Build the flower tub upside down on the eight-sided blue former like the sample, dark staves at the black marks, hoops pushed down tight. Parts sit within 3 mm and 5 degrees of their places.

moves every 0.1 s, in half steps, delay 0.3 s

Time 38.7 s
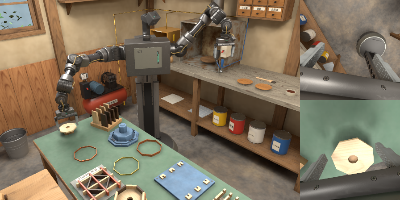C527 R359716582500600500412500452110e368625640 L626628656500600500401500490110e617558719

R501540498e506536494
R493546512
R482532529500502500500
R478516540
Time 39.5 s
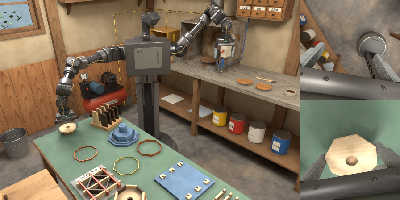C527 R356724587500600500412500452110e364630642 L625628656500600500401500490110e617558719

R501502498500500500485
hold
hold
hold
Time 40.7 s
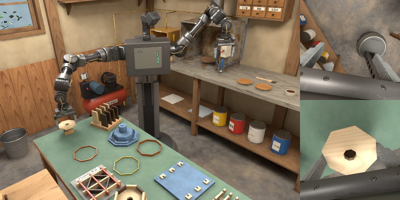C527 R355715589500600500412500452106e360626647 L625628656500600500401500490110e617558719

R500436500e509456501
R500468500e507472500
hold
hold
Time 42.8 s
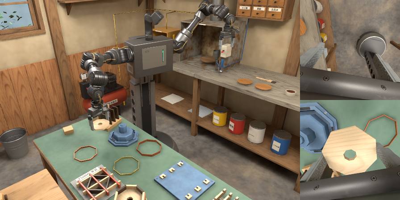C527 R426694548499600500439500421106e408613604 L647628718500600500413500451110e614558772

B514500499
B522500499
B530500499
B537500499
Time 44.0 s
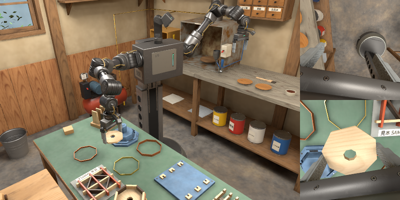C527 R446694514500600500439500420106e425613574 L666628686500600500413500450110e631558743

B577500500
B576500500
B577500500
B575500499
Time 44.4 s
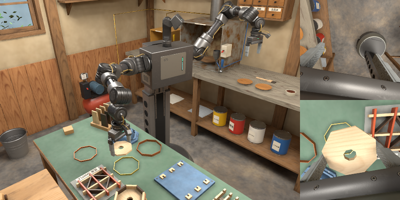C527 R463694485500600500439500421106e443613542 L683628656500600500413500450110e649558711

B573500499
B571500499
B566500499
B563500500
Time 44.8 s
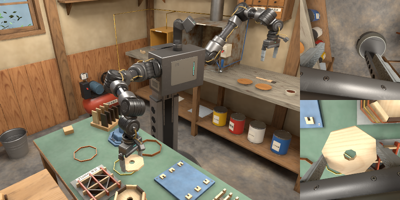C527 R476694462500600500439500421106e455613521 L697628633500600500413500450110e661558690

B558500500
B553500500
B547500499
B539500499
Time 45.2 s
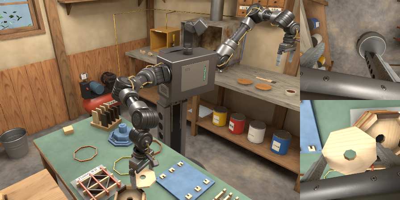C527 R490694438500600500439500421106e468613498 L710628609500600500413500450110e675558666

B532500500
B525500500
B517500500
B509500500
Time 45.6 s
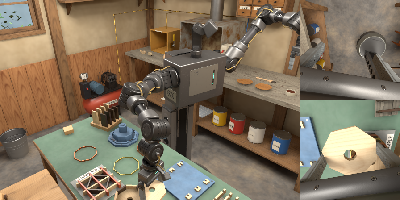C527 R499694422500600500439500421106e478613481 L719628592500600500413500450110e685558649

B503500499
B500500494
B500500486
B500500478
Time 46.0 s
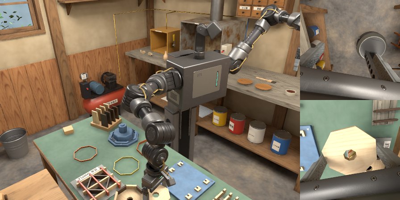C527 R502694417500600500439500421106e482613474 L722628587500600500413500450110e689558642

R498502499 L499500494 B500500471
B500500464
B500500458
R496498502 B500500451
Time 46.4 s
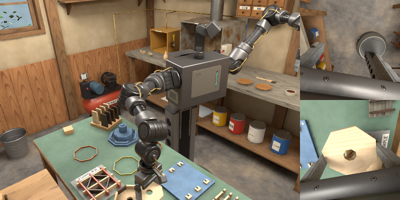C527 R493694420500600500436499424106e478613477 L721628581500600500411500454110e690558638

L500500500 B500500445
R497500501 B500500438
L499500497 B500500434
B500500428
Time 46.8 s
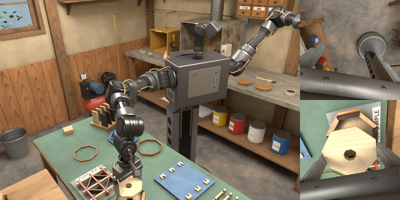C527 R466694433500600500425500434106e458613492 L715628558500600500405500468110e693558618

B500500425
R499498502 B500500421
B500500418
R499498502 B500500415
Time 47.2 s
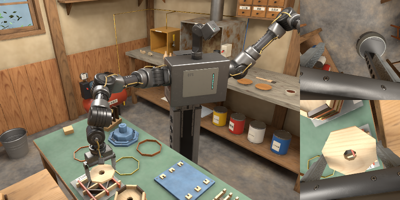C527 R438694452500600500415500448106e442613509 L705628532500600500401500484110e693558599

R499500502 L498500499 B500500412
B500500410
B500500409
B500500408
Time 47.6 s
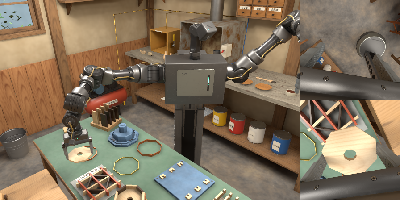C527 R401694492500600500404500472106e419613549 L680628498500600500401500511110e685558562

B500500410
B500500411
B500500413
B500500415
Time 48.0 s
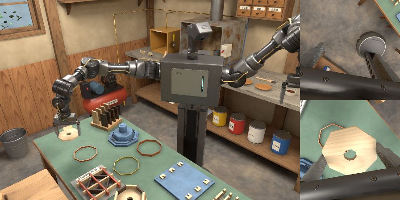C527 R379694532500600500400500494106e410613578 L652628475500600500406500533110e674558539

B500500419
B500500421
B500500427
B500500431
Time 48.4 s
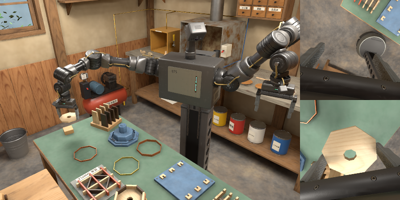C527 R366694585500600500402500522106e409613627 L613628457500600500418500558110e648558510

R501498498 L504500500 B500500435
B500500440
B500500447
R501500498 B500500453
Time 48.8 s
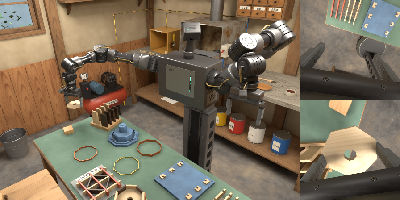C527 R365694625500600500409500541106e416613658 L582628450500600500431500573110e627558495

B500500460
L503500499 B500500466
R501498498 B500500474
R501498498 L503500499 B500500481
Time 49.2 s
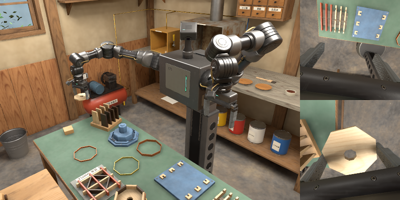C527 R370694653500600500415500553106e424613678 L560628449500600500442500582110e611558488

B500500489
R500498496 L504500498
hold
hold
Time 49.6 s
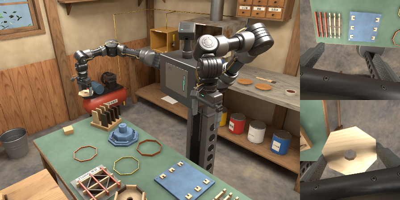C527 R373694664500600500418500558106e428613685 L551628450500600500447500585110e605558485

R500500500
hold
hold
hold
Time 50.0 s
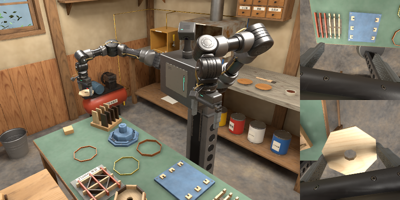C527 R373694664500600500419500558106e428613685 L551628450500600500447500585110e604558485

hold
R512498484500502500500
R527498467
R547498442500504500500e507486511
R563500424500508500500e506484509
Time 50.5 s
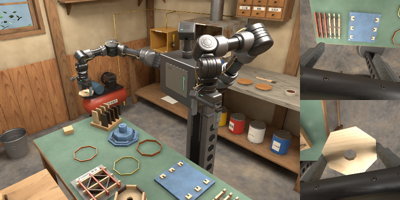C527 R373694663500600500419500558106e428613685 L551628450500600500447500585110e604558485

R577500406500510500500e503486499
R583500396498510499500e500482488
R585498393498508499500e495480471
R585498393498508499500e491482461
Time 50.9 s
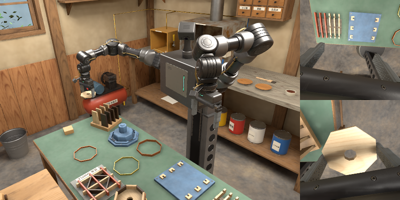C527 R380694654499600501420499560106e429611687 L551627450500600500447500585110e604558485

R587498394498510499500e488484450
R587500394498510499500e486488439
R587500394499510497500
R588500392501510498500
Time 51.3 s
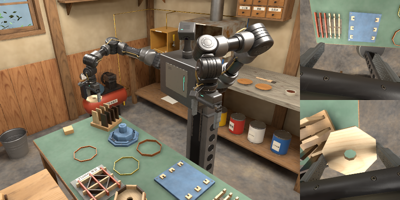C527 R396694635499600500424499565106e429608683 L551628450500600500447500585110e604558485

R585498393500510500500e491474408
R585500393500510500500e495470401
R581500400498508499500e500476401
R576500408498508499500
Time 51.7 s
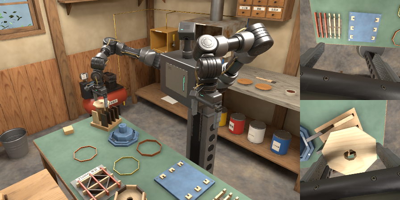C527 R412694615500600501429499570106e426606671 L551628450500600500447500585110e604558485

R559500428498506499500
R542500448498506499500
R521500473
hold
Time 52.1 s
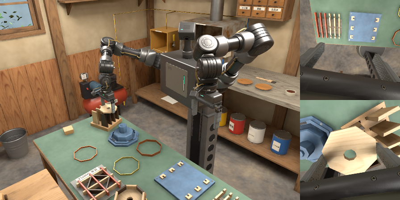C527 R429694594499600500433499574106e426601649 L552628450500600500447500585110e604558485

hold
hold
hold
hold
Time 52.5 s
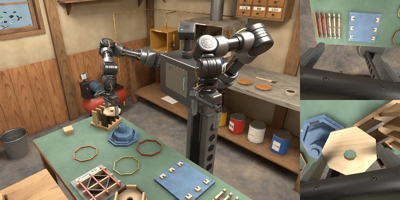C527 R433694589500600500435500576106e426602645 L551628450500600500447500585110e604558485

hold
R501500503
hold
hold
hold
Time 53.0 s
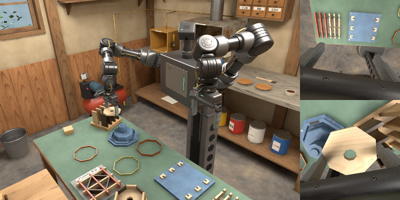C527 R433694589500600500435500576106e426602645 L551628450500600500447500585110e604558485

R512500484
R527500467
R551502440
R568506420503498499500
R577520409e522510389
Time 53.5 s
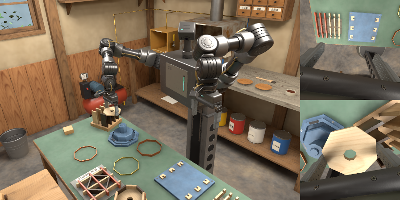C527 R434694589500600500435500576106e426602645 L551628450500600500447500585110e604558485

R573534416e525518395
R549550443
R522558476
R504550498
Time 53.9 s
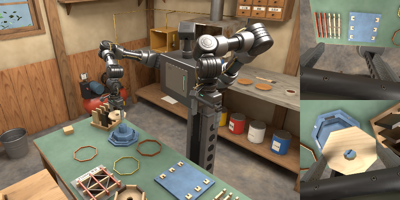C527 R445695576500600501434499575106e429602629 L552628450500600500447500585110e604558485

R498536503497500501510
R499516502
hold
hold
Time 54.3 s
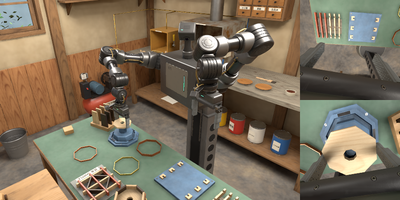C527 R451705568500600501434499575106e430609618 L552628450500600500447500585110e604558485

hold
hold
hold
hold
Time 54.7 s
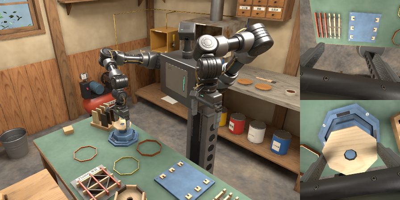C527 R451707568500600500434499575110e430611618 L552628450500600500447500585110e604558485

hold
R500480500
R496460502500502500493
R483436513500512500500
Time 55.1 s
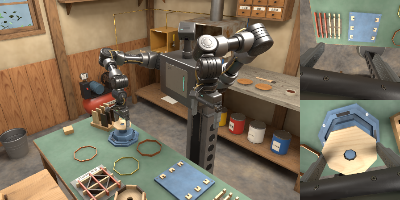C527 R451707568500600500434500575110e430611618 L552628450500600500447500585110e604558485

R462428528500526500476
R430446553500550500500
R401476573501568498479e477488594
R384498586501580498500
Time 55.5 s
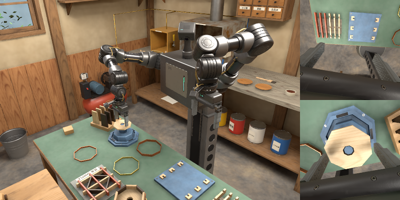C527 R448697570500600500440499580089e430604623 L552628450500600500447500585110e604558485

R380502588500582500480
R384502586500582500500e488508589
R385500587502582501481e496496575
R390498580502578501500e499498563
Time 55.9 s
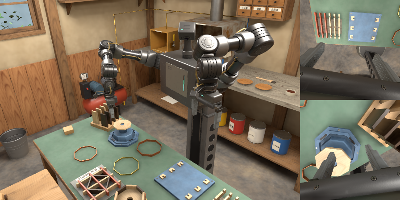C527 R428694585501600500483500598053e426604642 L551628450500600500447500585110e605558485

R397498575501574503491e498506553
R418500560499558502500e497510538
R439500545500542500500
R468500525502522501500
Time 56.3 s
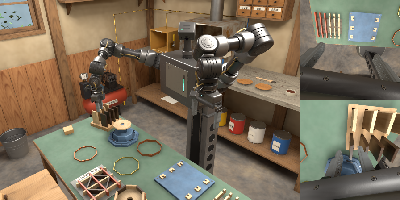C527 R410694599501600500529499596028e425604652 L552628450500600500447500585110e604558485

hold
hold
hold
hold
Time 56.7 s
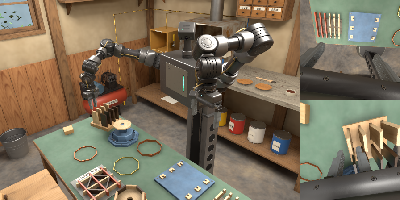C527 R399694606501600500552499585027e425605658 L551628450500600500447500585110e605558485

R498520499
R500538500
R500554500
R500550500500500500472
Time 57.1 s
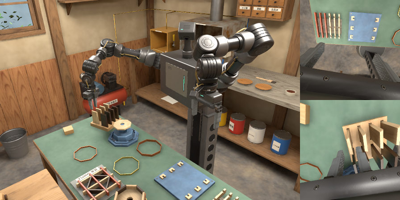C527 R399695606500600501552499586027e424606658 L551628450500600500447500585110e604558485

R500534500
hold
hold
hold
